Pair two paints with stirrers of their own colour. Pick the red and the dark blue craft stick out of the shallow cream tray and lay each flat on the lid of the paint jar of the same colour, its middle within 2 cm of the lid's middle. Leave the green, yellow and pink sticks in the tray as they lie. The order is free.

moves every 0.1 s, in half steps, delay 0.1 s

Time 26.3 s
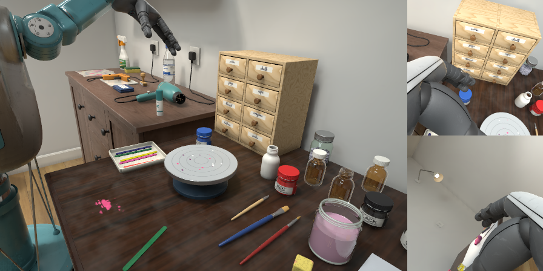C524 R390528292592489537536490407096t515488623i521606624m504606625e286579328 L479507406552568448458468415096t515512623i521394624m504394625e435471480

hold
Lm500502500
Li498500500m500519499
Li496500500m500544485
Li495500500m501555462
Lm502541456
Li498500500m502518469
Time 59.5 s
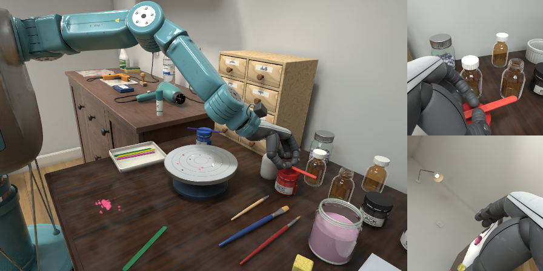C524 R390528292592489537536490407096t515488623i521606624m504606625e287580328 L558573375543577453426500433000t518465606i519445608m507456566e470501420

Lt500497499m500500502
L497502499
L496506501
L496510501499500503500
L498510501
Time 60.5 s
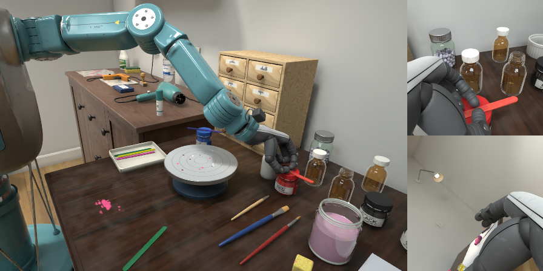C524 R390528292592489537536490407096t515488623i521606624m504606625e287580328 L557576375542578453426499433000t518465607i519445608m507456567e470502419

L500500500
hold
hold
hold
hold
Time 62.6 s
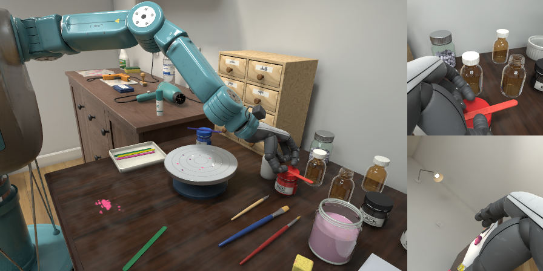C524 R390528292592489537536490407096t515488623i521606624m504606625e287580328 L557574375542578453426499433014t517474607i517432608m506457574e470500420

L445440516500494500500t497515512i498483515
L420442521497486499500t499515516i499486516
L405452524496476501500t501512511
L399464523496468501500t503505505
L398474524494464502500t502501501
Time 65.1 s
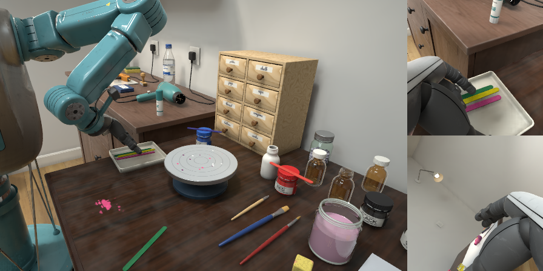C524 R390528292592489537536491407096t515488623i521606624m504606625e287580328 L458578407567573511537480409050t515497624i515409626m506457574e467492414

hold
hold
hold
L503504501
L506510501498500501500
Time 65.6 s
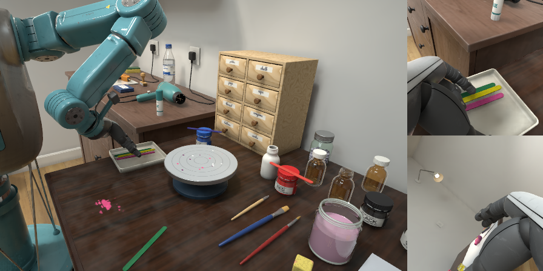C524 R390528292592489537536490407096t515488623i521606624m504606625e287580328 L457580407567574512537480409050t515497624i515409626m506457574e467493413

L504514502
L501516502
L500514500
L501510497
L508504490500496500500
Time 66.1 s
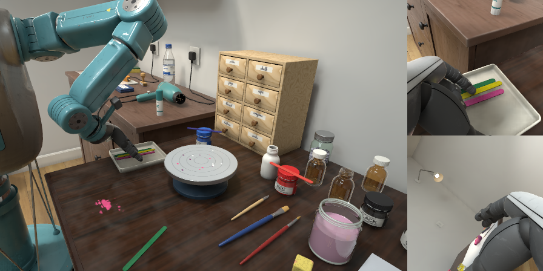C524 R390528292592489537536490407096t515488623i521606624m504606625e287580328 L458583407566574511538480409050t515497624i516409626m506457574e467495412

L515504480500492500500i499499500
L521502474498490501500
L521502474498490501500
L515502483
L507502493i499502499
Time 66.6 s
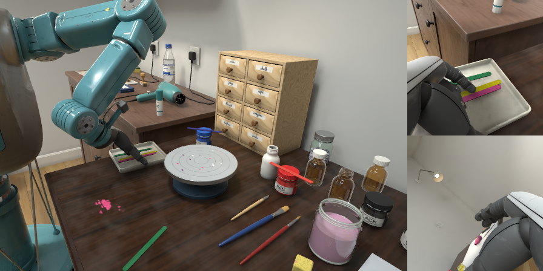C524 R390528292592489537536490407096t515488623i521606624m504606625e287580328 L462583402565574517544481412051t515497624i516407626m506457574e467495410

L503492498
L503480498t500503500i499499500
L503462493t500506500i500494500
L505446487e498470521
L510432472i500497500e493468515
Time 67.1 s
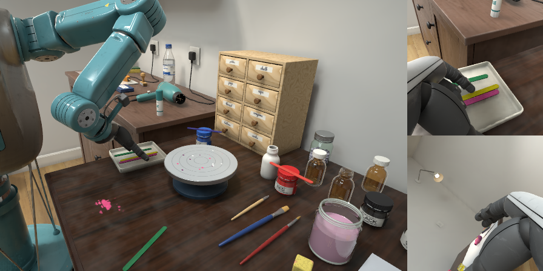C524 R390528292592488537536490407096t515488623i521606624m504606625e287580328 L463576400565574516544480413057t515502624i515404625m506457574e467490413

L512424458
L513424442
L515430434
L512448440
L508466455
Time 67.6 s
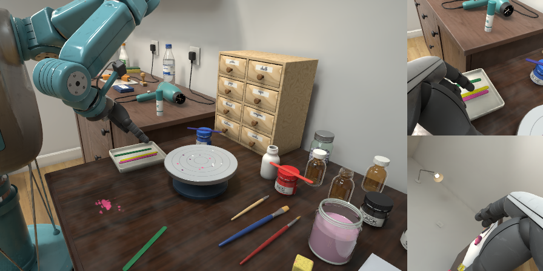C524 R390528292592489537536490407096t515488623i521606624m504606625e287580328 L466559387565575516544480413059t515503624i515403625m506457574e463482411

L505482475
hold
hold
hold
hold
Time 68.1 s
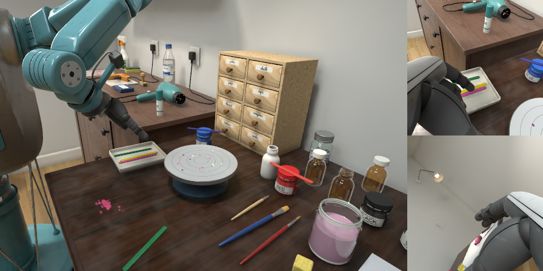C524 R390528292592489537536490407096t515488623i521606624m504606625e287580328 L467555383565574516544480412059t515503624i515403625m506457574e461480408

hold
hold
hold
hold
hold
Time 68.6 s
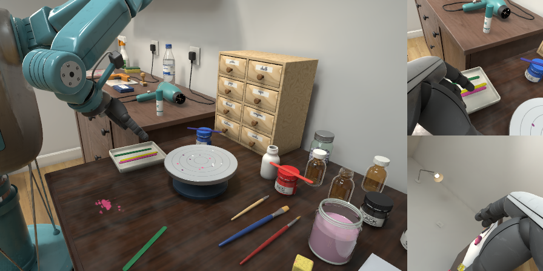C524 R390528292592489537536490407096t515488623i521606624m504606625e287580328 L467556383565574516544480412059t515503624i515403625m506457574e461480408

done
